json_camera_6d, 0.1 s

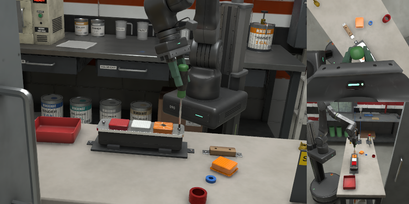R 85 -64 1054, 30 95 13, -56 28 -78, 32. Base. Camera 546, 5 -93 -36
{"arm": {"position": [0.085, -0.064, 1.054], "rotation": [0.772, -0.156, -0.617, -0.563, 0.282, -0.777], "gripper": 0.032}, "base": [0.000, 0.000, 0.000]}

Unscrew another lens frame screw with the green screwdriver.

{"arm": {"position": [0.085, -0.060, 1.055], "rotation": [0.932, -0.284, -0.226, -0.118, 0.352, -0.929], "gripper": 0.000}, "base": [0.000, 0.000, 0.000]}
